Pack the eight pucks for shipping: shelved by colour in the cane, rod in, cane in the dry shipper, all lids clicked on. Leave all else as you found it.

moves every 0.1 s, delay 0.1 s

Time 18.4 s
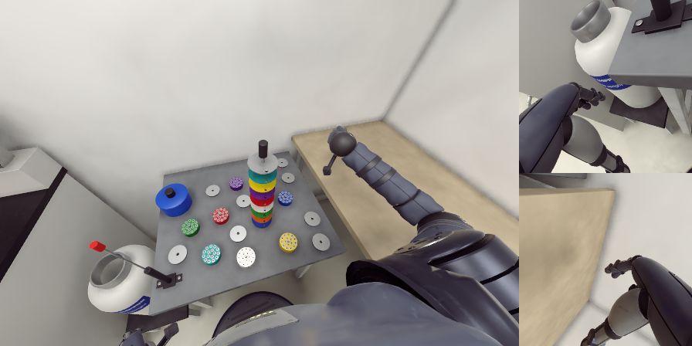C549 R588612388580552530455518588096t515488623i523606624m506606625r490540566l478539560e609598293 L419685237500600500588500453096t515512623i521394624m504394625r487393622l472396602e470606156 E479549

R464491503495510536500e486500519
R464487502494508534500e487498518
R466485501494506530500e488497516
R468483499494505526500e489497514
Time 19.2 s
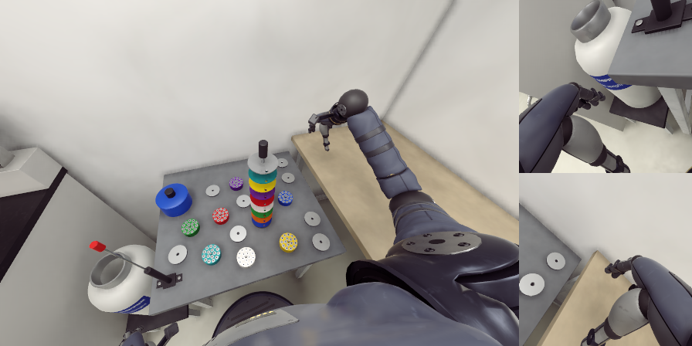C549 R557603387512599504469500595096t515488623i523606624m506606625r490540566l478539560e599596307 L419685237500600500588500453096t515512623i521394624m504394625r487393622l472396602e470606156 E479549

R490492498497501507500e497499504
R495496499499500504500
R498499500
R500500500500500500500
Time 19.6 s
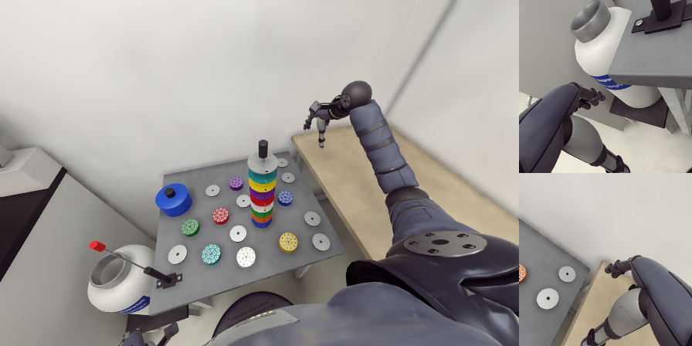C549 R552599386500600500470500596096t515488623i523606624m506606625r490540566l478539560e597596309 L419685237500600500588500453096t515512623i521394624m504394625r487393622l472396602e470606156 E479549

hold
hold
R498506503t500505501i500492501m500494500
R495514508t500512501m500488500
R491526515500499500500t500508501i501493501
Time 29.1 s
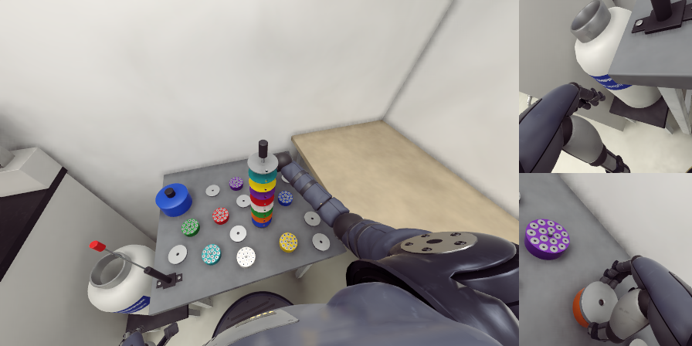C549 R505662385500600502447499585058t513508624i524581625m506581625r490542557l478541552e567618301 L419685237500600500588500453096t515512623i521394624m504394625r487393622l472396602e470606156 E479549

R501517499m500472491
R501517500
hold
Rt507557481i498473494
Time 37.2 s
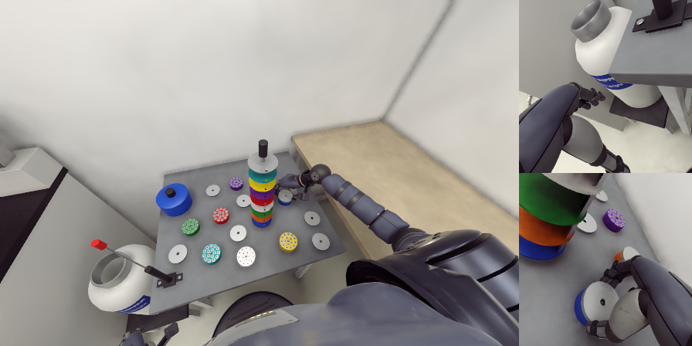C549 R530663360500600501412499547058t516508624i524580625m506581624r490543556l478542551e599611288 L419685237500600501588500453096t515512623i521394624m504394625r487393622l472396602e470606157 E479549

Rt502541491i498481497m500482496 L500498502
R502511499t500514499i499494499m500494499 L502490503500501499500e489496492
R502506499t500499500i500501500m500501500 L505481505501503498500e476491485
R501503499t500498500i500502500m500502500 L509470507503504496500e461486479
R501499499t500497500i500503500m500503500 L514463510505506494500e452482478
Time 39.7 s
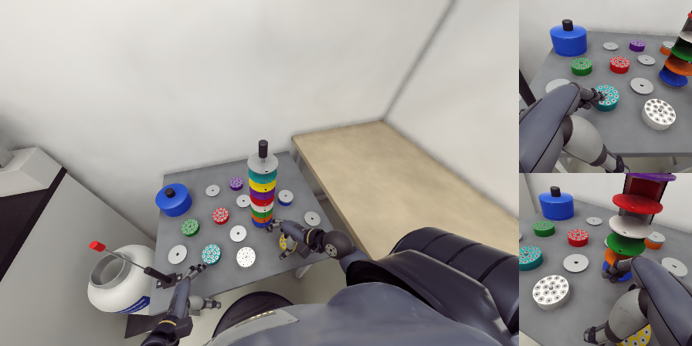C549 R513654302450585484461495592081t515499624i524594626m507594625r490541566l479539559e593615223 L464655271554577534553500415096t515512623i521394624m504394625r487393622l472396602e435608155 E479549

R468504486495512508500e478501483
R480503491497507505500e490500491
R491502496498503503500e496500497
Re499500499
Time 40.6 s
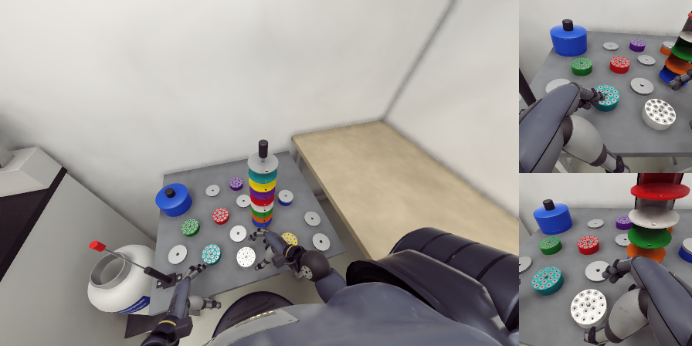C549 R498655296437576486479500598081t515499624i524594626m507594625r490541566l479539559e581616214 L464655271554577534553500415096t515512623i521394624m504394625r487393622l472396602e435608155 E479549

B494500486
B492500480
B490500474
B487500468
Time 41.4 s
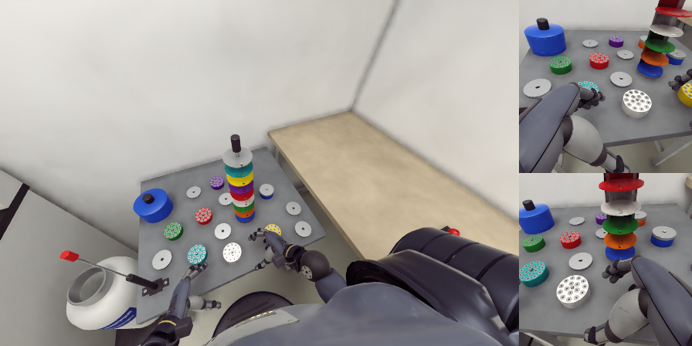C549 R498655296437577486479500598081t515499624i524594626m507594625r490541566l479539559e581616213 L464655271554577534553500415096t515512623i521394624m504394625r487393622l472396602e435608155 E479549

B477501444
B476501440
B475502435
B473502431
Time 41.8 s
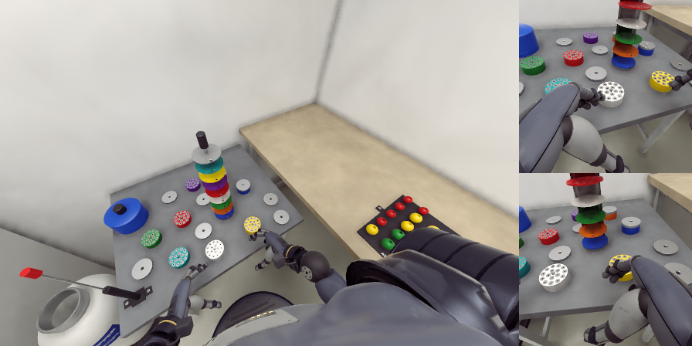C549 R498655296437576487480500598081t515499624i524594626m507594625r490541566l479539559e581616213 L464655271554577534553500415096t515512623i521394624m504394625r487393622l472396602e435608155 E479549

B471502429
B470502427
L500500499500501500500 B469502423
L500500500 B468503420
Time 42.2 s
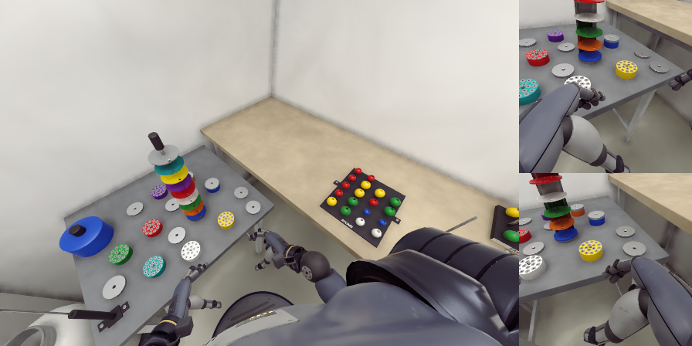C549 R498655296437576487480500598081t515499624i524594626m507594625r490541566l479539559e581616213 L464655271554577534553500415096t515512623i521394624m504394625r487393622l472396602e435608155 E479549

B467503418
B466503418
B466503417
B466503415
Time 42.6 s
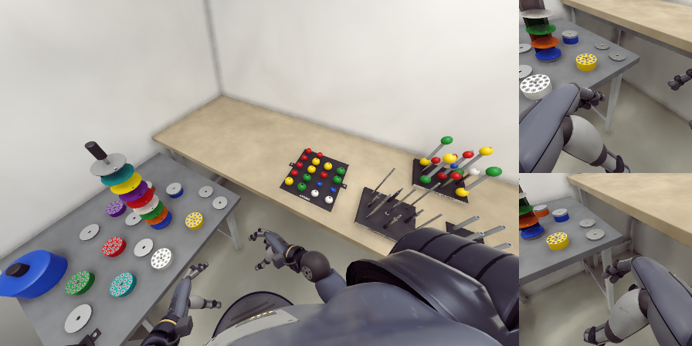C549 R498655296437576487480500598081t515499624i524594626m507594625r490541566l479539559e581616213 L464655271555577534553500415096t515512623i521394624m504394625r487393622l472396602e434608156 E479549

B466503415
B465503415
B465503415
B466503416
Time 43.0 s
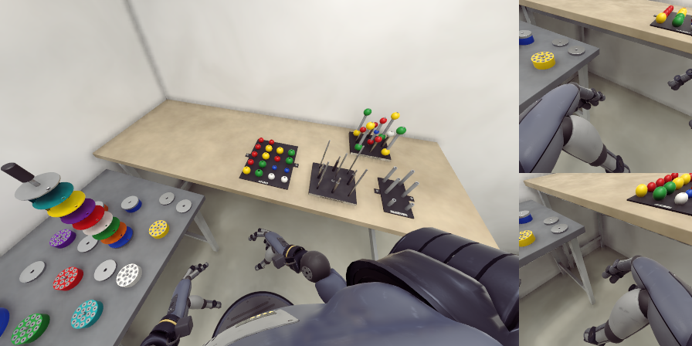C549 R498655296437576487480500598081t515499624i524594626m507594625r490541566l479539559e581616213 L464655271555577534553500415096t515512623i521394624m504394625r487393622l472396602e434608156 E479549

B467503417
B467503418
B468503420
B469503423
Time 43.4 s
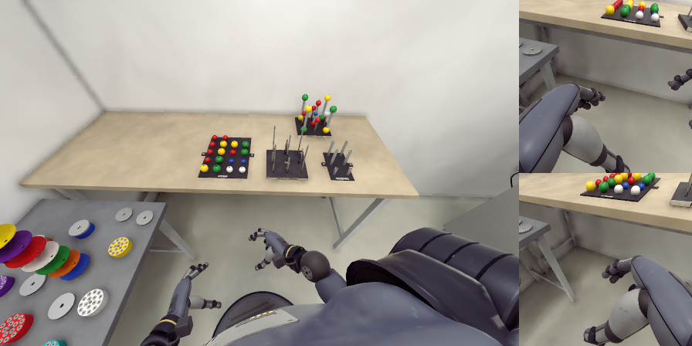C549 R498655296437576487480500598081t515499624i524594626m507594625r490541566l479539559e581616213 L464655271555577534553500415096t515512623i521394624m504394625r487393622l472396602e434608156 E479549

B470503426
B471503429
B472503433
B474502437
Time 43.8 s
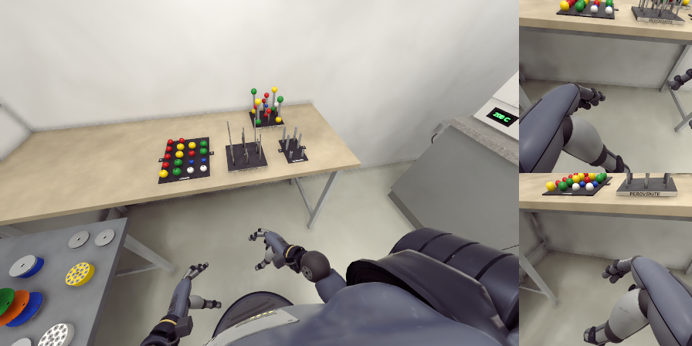C549 R498655296437576487480500598081t515499624i524594626m507594625r490541566l479539559e580616213 L464655271555577534553500415096t515512623i521394624m504394625r487393622l472396602e434608156 E479549

B476502441
B478502444
B479502448
B481502453
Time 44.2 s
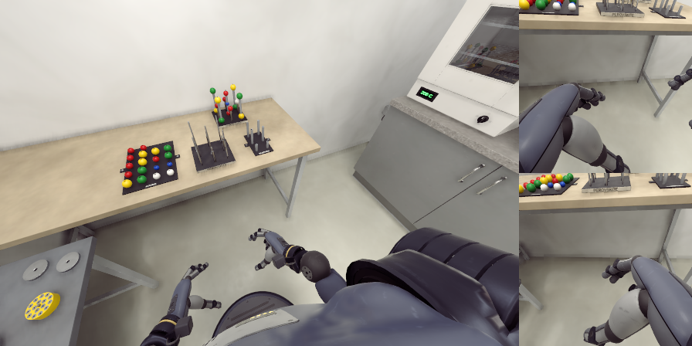C549 R498655296437576487480500598081t515499624i524594626m507594625r490541566l479539559e580616213 L464655271555577534553500415096t515512623i521394624m504394625r487393622l472396602e434608156 E479549

B483502458
B485502464
L499500500 B487501469
B490501474
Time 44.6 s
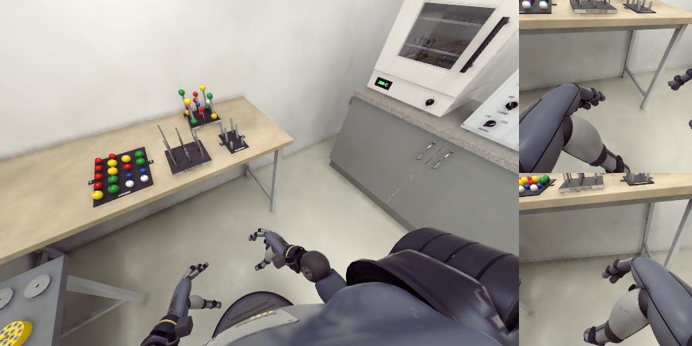C549 R498655296437576487480500598081t515499624i524594626m507594625r490541566l479539559e580616213 L464655271555577534553500415096t515512623i521394624m504394625r487393622l472396602e434608156 E479549

B492501479
R499500501 L500500500500499500500 B494501483
B496501489
hold
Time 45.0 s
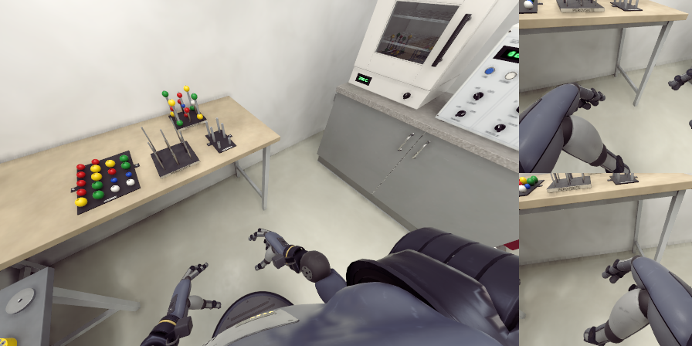C549 R498655296437576487480500598081t515499624i524594626m507594625r490541566l479539559e580616213 L464655271554577534553500415096t515512623i521394624m504394625r487393622l472396602e435608156 E479549

B500501500
L499500501 B500501505
B500501511
B500501517
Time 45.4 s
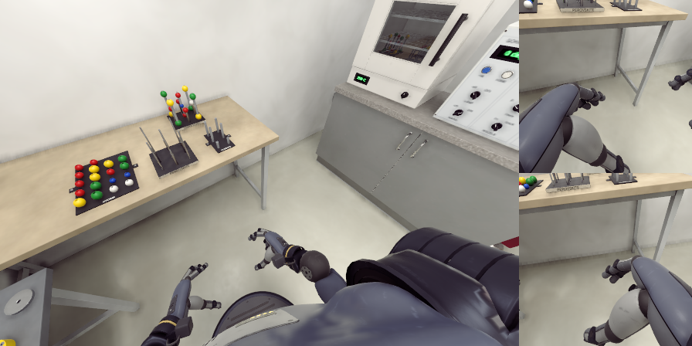C549 R498655296437576487480500598081t515499624i524594626m507594625r490541566l479539559e580616213 L464655271554577534553500415096t515512623i521394624m504394625r487393622l472396602e435608155 E479549

B500501523
R499500500500499500500 B500501528
B500501534
B500501539
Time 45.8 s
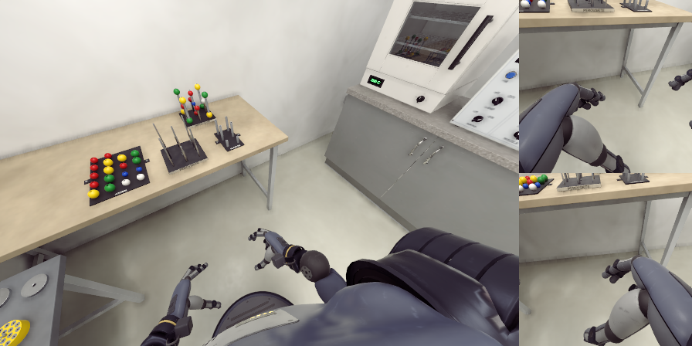C549 R498655296437576486479500598081t515499624i524594626m507594625r490541566l479539559e581616214 L464655271554577534553500415096t515512623i521394624m504394625r487393622l472396602e435608155 E479549

L500500499 B500501544
B500501548
B499501552
B499501557
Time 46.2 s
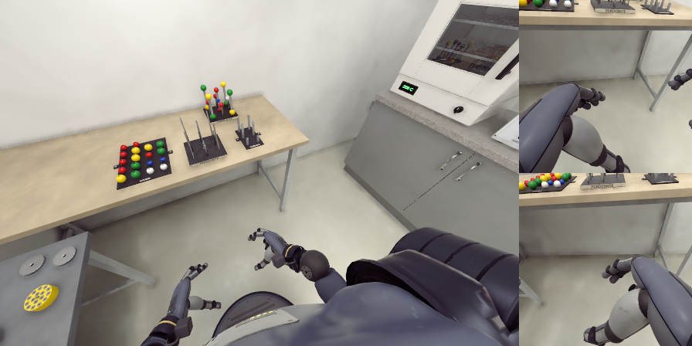C549 R498655296437576486479500598081t515499624i524594626m507594625r490541566l479539559e581616214 L464655271554577534553500415096t515512623i521394624m504394625r487393622l472396602e435608155 E479549

L500500500 B499501562
B500501565
B499501568
B499501571
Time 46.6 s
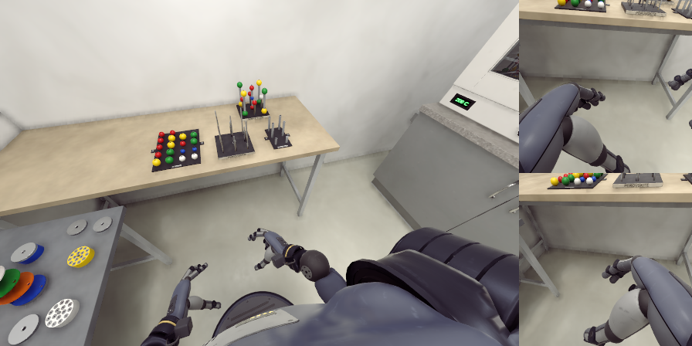C549 R498655296437576486479500598081t515499624i524594626m507594625r490541566l479539559e581616214 L464655271554577534553500415096t515512623i521394624m504394625r487393622l472396602e435608155 E479549

B499501575
B500501578
R499500500 B499501580
L499500500 B499502581
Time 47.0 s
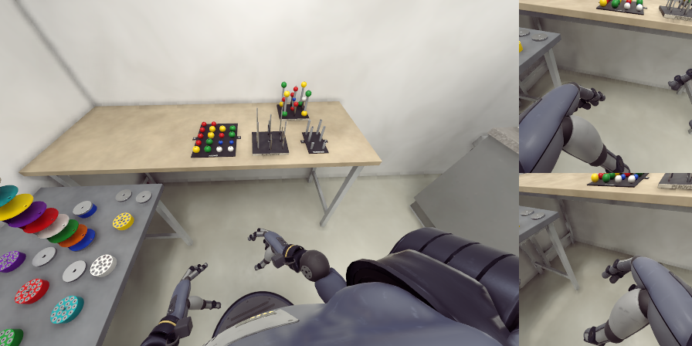C549 R498655296437576486479500598081t515499624i524594626m507594625r490541566l479539559e581616214 L464655271554577534553500415096t515512623i521394624m504394625r487393622l472396602e435608155 E479549

B499502583
B499502585
B499502586
B499502587
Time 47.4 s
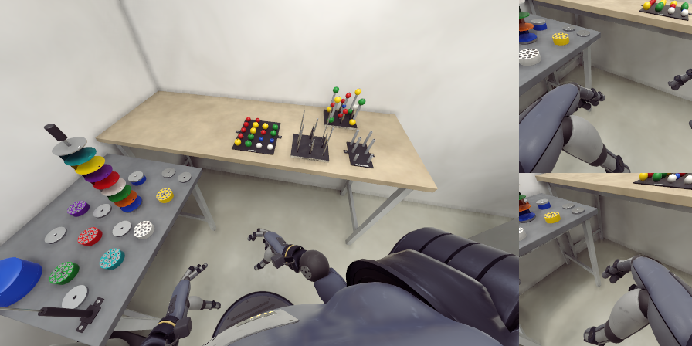C549 R498655296437576486479500598081t515499624i524594626m507594625r490541566l479539559e581616214 L464655271554577534553500415096t515512623i521394624m504394625r487393622l472396602e435608155 E479549

B499502587
B499502587
B499502587
B499502586
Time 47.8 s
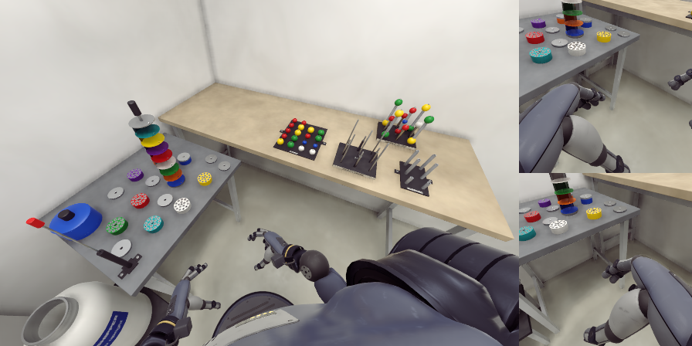C549 R498655296437576486479500598081t515499624i524594626m507594625r490541566l479539559e580616214 L464655271554577534553500415096t515512623i521394624m504394625r487393622l472396602e435608155 E479549

B499502584
B499502583
B499502581
B498502579
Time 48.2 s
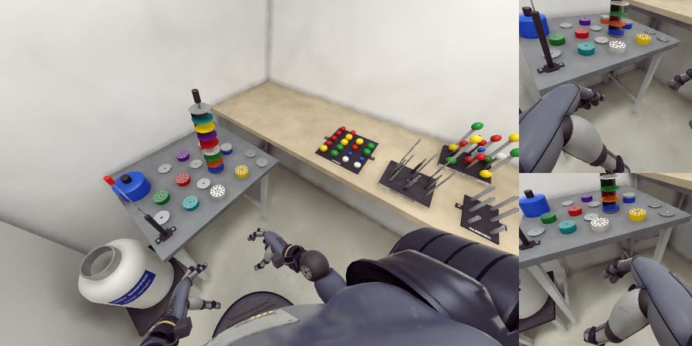C549 R498655296437576486479500598081t515499624i524594626m507594625r490541566l479539559e580616214 L464655271554577534553500415096t515512623i521394624m504394625r487393622l472396602e435608155 E479549

B498502576
B497503574
B497503571
B498503569
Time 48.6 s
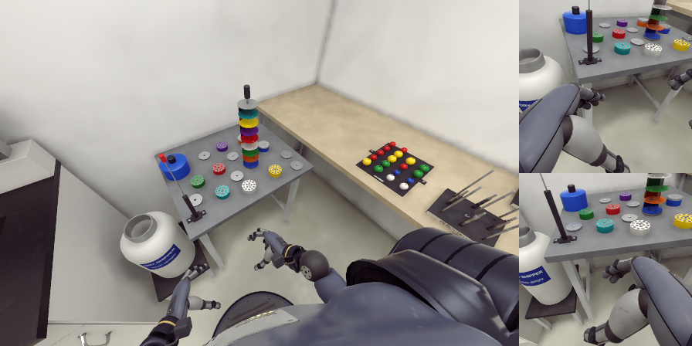C549 R498655296437576486479500598081t515499624i524594626m507594625r490541566l479539559e580616214 L464655271554577534553500415096t515512623i521394624m504394625r487393622l472396602e435608155 E479549

B498503566
B498503560
B498503556
L501500500 B499503552
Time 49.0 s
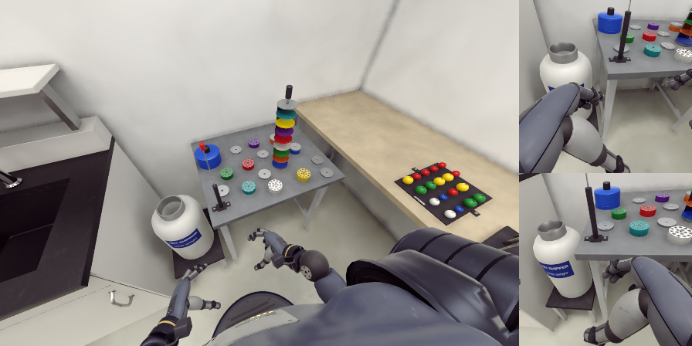C549 R498655296437576486479500598081t515499624i524594626m507594625r490541566l479539559e581616214 L464655271554577534553500415096t515512623i521394624m504394625r487393622l472396602e435608155 E479549

R501500500 B499503547
B499503543
B499503538
B499503533
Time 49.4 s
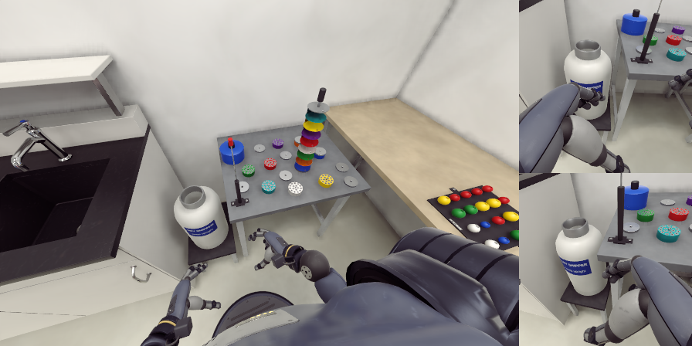C549 R498655296437576486479500598081t515499624i524594626m507594625r490541566l479539559e581616214 L464655271554577534553500415096t515512623i521394624m504394625r487393622l472396602e435608155 E479549

B499503527
B500503523
B500503518
R501500500 L501500501 B500503511
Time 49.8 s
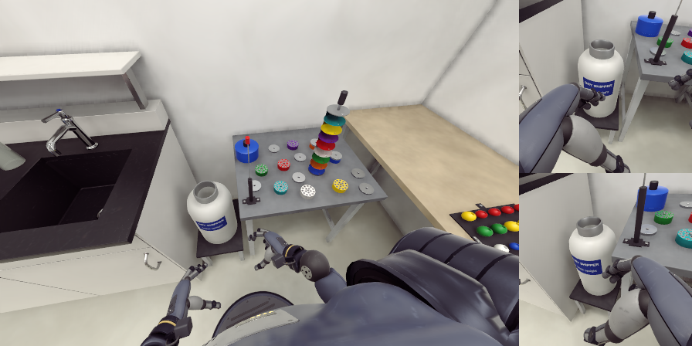C549 R498655296437576486479500598081t515499624i524594626m507594625r490541566l479539559e581616214 L464655271554577534553500415096t515512623i521394624m504394625r487393622l472396602e435608155 E479549

B500503505
hold
hold
hold
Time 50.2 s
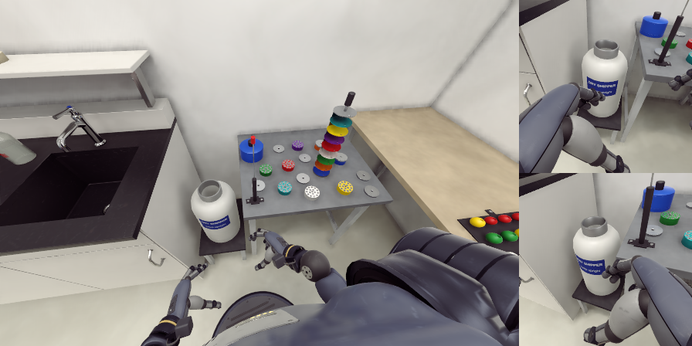C549 R498655296437576486479500598081t515499624i524594626m507594625r490541566l479539559e581616214 L464655271554577534553500415096t515512623i521394624m504394625r487393622l472396602e435608155 E479549

R507500505500501499500e508500506 B500500500
R516500511499503498500e516500511
R528499520499506496500e516500512
R538500527498508494500
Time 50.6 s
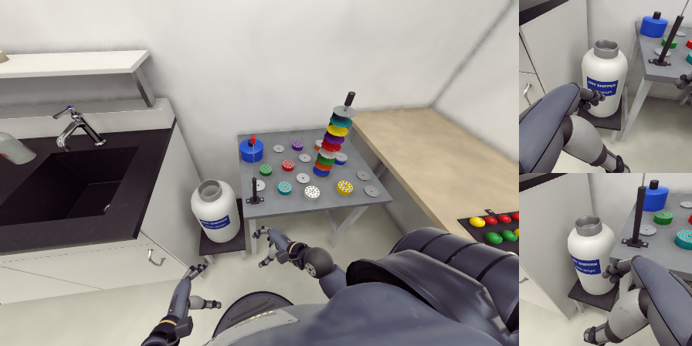C549 R503655299438578488482501598081t515499624i524594626m507594625r490541566l479539559e584616216 L464655271554577534553500415096t515512623i521394624m504394625r487393622l472396602e435608156 E479549

R543500530498509494500
R543500530498509494500
R544500531498509493500
R544500531498509493500
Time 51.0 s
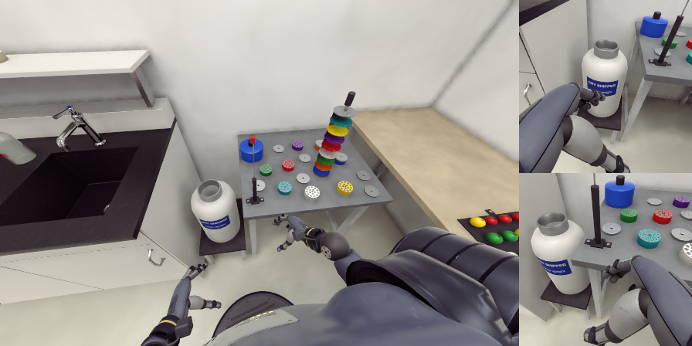C549 R521655313444583493495505600081t515499624i524594626m507594625r490541566l479539559e590616222 L464655271554577534553500415096t515512623i521394624m504394625r487393622l472396602e435608155 E479549

R544500531498509493500
R543500531499509493500
R543500531499509493500
R543500531498509493500
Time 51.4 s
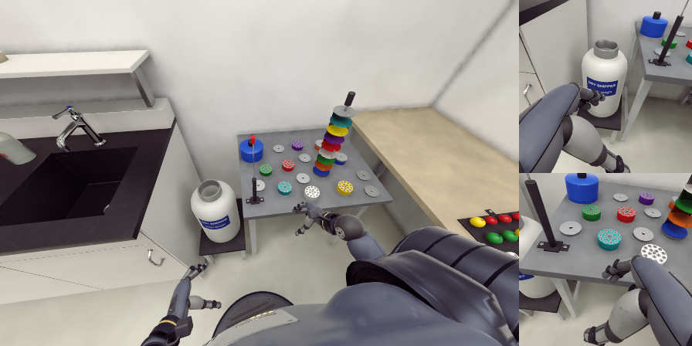C549 R540655326452588498509507599081t515499624i524594626m507594625r490541566l479539559e595617229 L464655271554577534553500415096t515512623i521394624m504394625r487393622l472396602e435608155 E479549

R544500531498510493500
R544500531498510493500
R543500531498509493500
R543499531498509493500
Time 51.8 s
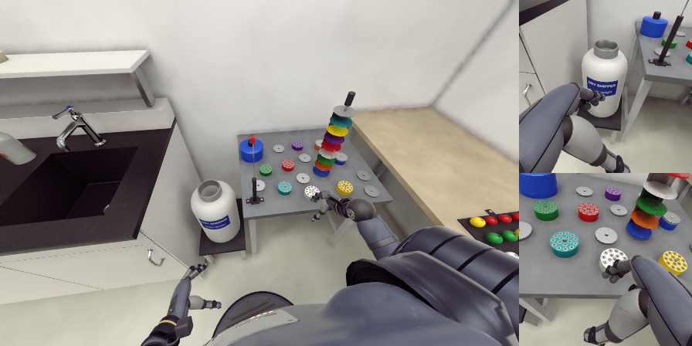C549 R559655341461592501524509597081t515499624i524594626m507594625r490541566l479539559e599617239 L464655271554577534553500415096t515512623i521394624m504394625r487393622l472396602e435608155 E479549

R543500531499509493500
R543500531499509493500
R543500531498509493500
R544499531498509493500
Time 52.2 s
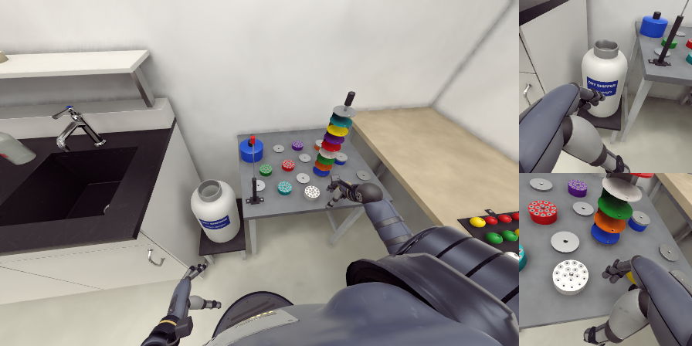C549 R578655354471596504537508592081t515499624i524594626m507594625r490541566l479539559e602617250 L464655271554577534553500415096t515512623i521394624m504394625r487393622l472396602e435608155 E479549

R544500532498509493500
R543500531498509493500
R543500531499509493500e505491531
R543500531499510493500e505490532
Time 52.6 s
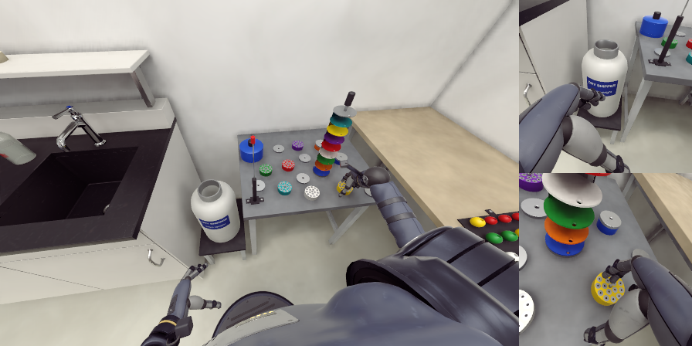C549 R597656368480598504550507586081t515499624i524594626m507594625r490541566l479539559e604615264 L464655271554577534553500415096t515512623i521394624m504394625r487393622l472396602e435608155 E479549

R543500531499510493500
R543500532498509493500
R543499532498509493500
R542500531499509493500
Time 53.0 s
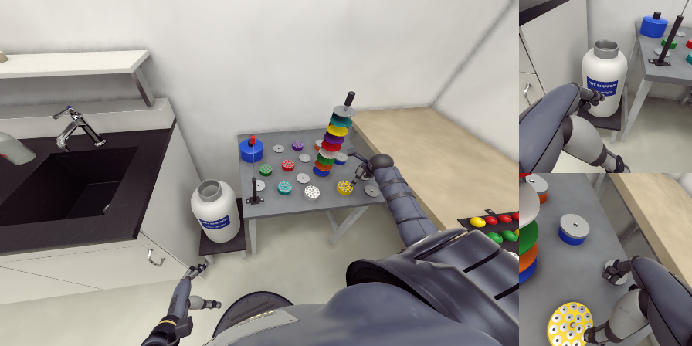C549 R616656382491600503562504578080t515499624i524594626m507594625r490541566l479539559e605610278 L464655271554577534553500415096t515512623i521394624m504394625r487393622l472396602e435608155 E479549

R539500529499508493500
R535500526499507494500
R525500519499505496500
R515500512500504497500
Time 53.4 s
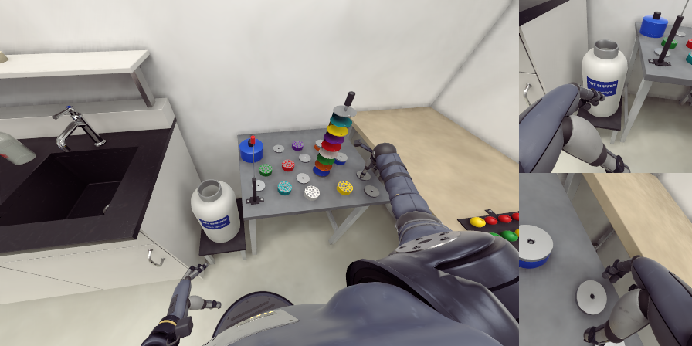C549 R633656394499600501571500571080t515499624i524594626m507594625r490541566l479539559e602604295 L464655271554577534553500415096t515512623i521394624m504394625r487393622l472396602e435608155 E479549

R506500505
R501500501
hold
hold
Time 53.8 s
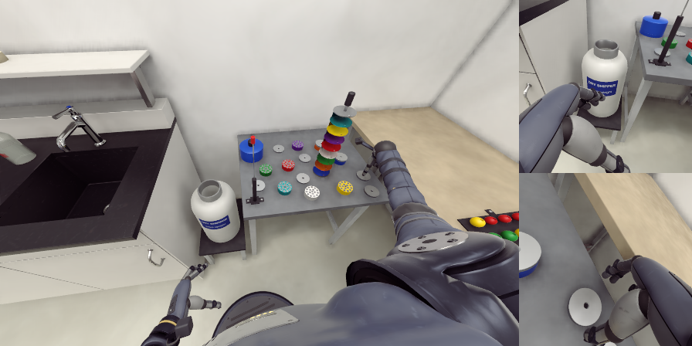C549 R636656396501600502573498569080t515499624i524594626m507594625r490541566l479539559e600601300 L464655271554577534553500415096t515512623i521394624m504394625r487393622l472396602e435608155 E479549

hold
hold
hold
R499500501
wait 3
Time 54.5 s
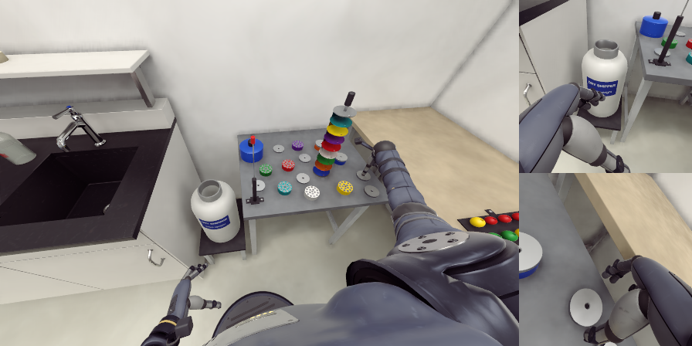C549 R635656397501600502573498569080t515499624i524594626m507594625r490541566l479539559e600602300 L464655271554577534553500415096t515512623i521394624m504394625r487393622l472396602e435608155 E479549

R500504500
R500509500
R500515501
R500518501
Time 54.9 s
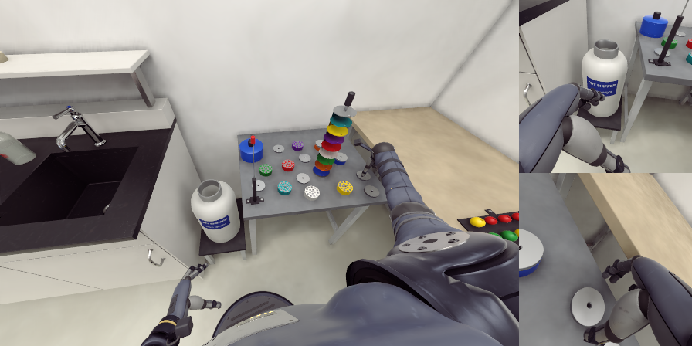C549 R635659397501600502573498569080t515499624i524594626m507594625r490541566l479539559e599602300 L464655271554577534553500415096t515512623i521394624m504394625r487393622l472396602e435608155 E479549

R500518501
R500516500
R499513500
R499511500
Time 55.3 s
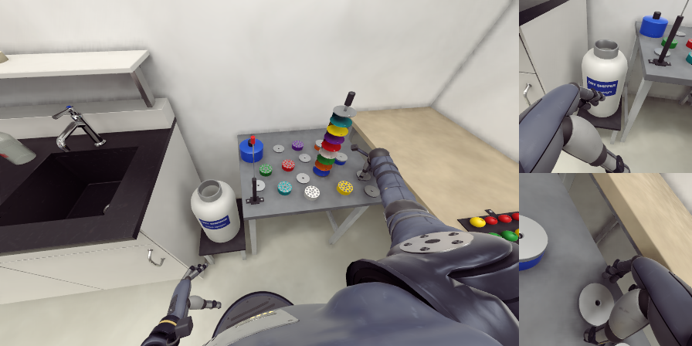C549 R635666397501600501573498569080t515499624i524594626m507594625r490541566l479539559e597602303 L464655271554577534553500415096t515512623i521394624m504394625r487393622l472396602e435608155 E479549

R500508500
R500505500
R500503500
hold
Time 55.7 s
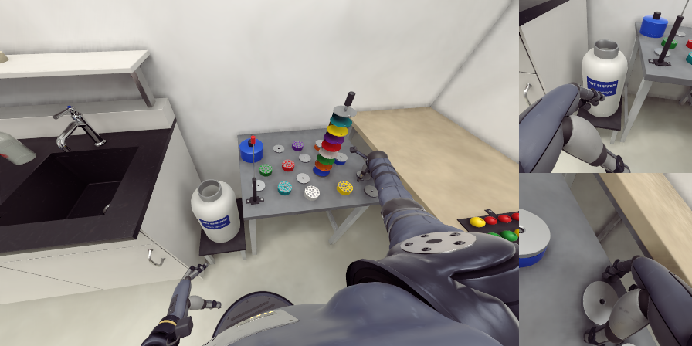C549 R635669398501600502573498569081t515498624i524594626m507594625r490541566l479539559e595602304 L464655271554577534553500415096t515512623i521394624m504394625r487393622l472396602e435608156 E479549

hold
Rt500505500i500498499m500496500
R500503499t500513500i500490499m500488500
Ri500490499m500488500
Rt500514500i500488500m500488500
